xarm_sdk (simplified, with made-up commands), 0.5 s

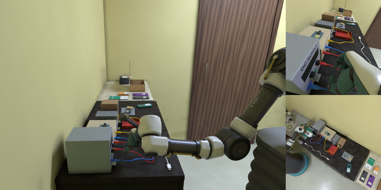R 559 -341 72, 46 -12 -88, -26 -97 0, 10, tips 17 29 106, 18 65 108, 7 44 74, -10 40 65, -21 39 58. Base. Camera 624 378 538, -18 -94 -30, -98 18 1
arm.set_servo_cartesian([559.3, -340.6, 72.2, 179.9, -28.4, -14.9])
arm.set_gripper_position(91)
arm.move_thumb(17.2, 29.0, 106.1)
arm.move_index(17.6, 65.0, 107.6)
arm.move_middle(6.6, 43.6, 73.7)
arm.move_ring(-9.8, 40.1, 64.6)
arm.move_little(-21.2, 39.4, 58.5)
base.move(0.0, 0.0, 0.0)

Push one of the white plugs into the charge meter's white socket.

arm.set_servo_cartesian([458.6, -444.8, 88.6, 180.3, -28.4, -27.0])
arm.move_thumb(17.2, 29.1, 106.1)
arm.move_index(17.6, 64.8, 107.6)
arm.move_middle(6.6, 43.7, 74.0)
arm.move_ring(-9.7, 40.3, 66.2)
arm.move_little(-21.3, 39.6, 59.1)
base.move(0.1, 0.0, 0.0)
